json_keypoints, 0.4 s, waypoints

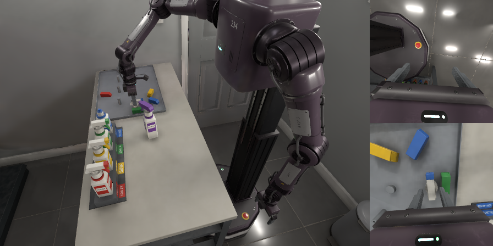R 473 -392 906, 0 1 -100, 3 100 1, 42. L -59 280 569, -1 0 -100, 0 100 0, 110. Base. Camera 453 595 1625, -20 -70 -69, -96 28 0
{"right": {"points": [473.0, -392.8, 1025.7, 471.8, -423.0, 905.5, 473.5, -361.3, 905.9]}, "left": {"points": [-57.1, 280.1, 688.5, -58.6, 344.8, 568.4, -58.7, 214.8, 568.7]}, "base": [0.0, 0.0, 0.000]}

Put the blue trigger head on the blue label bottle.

{"right": {"points": [473.0, -392.2, 1022.2, 472.8, -402.4, 902.2, 473.4, -380.8, 902.3]}, "left": {"points": [-57.3, 280.4, 688.5, -58.8, 345.0, 568.2, -58.8, 215.0, 568.7]}}
